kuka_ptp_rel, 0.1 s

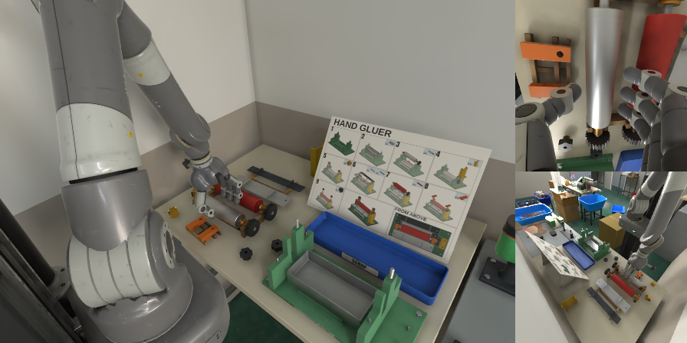R joints -59 27 -16 128 0 21 30, 397 293 920, 16 1 -99, 98 9 16, 56, tips 0 -41 176, 30 39 178, 0 38 178, -30 39 178. Torso joints 816. Base. Camera 21 -365 1518, 53 64 -55, 72 -68 -10

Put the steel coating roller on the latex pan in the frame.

PTP_REL {A1 0.47, A2 0.76, A3 0.38, A4 -0.20, A5 0.38, A6 -0.66, A7 -0.08}
GRIP(56.2)
